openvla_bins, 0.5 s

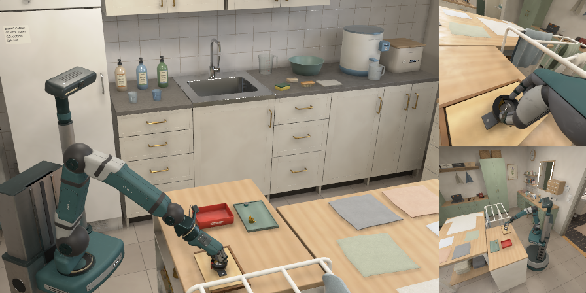R -6 389 1648, 24 70 67, 78 26 -56, 19, tips 16 24 124, 15 71 125, 6 43 74. Base. Camera 1104, 0 -91 -42

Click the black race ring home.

128 110 119 128 128 128 74 128 126 129 128 129 129 128 128 128 128 128 128
